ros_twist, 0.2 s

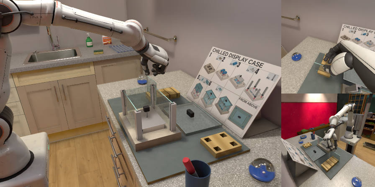R 717 190 1082, 0 46 -89, 100 -2 -1, 14, tips 22 49 176, 34 84 178, 9 84 178, -14 57 94, -30 55 85. Base. Camera 333 -742 1430, 29 86 -42, 94 -35 -6

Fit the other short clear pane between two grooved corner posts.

twist: {linear: {x: 0.014, y: 0.018, z: -0.031}, angular: {x: 0.00, y: 0.02, z: 0.00}}
gripper: {position: 0.013}
thumb: {thumb_x: 0.000, thumb_y: 0.000, thumb_z: 0.000}
index: {index_x: 0.000, index_y: 0.000, index_z: 0.000}
middle: {middle_x: 0.000, middle_y: 0.000, middle_z: 0.000}
ring: {ring_x: 0.000, ring_y: 0.000, ring_z: 0.000}
little: {little_x: 0.000, little_y: 0.000, little_z: 0.000}
cmd_vel: {linear: {x: 0.000, y: 0.000}, angular: {z: 0.00}}
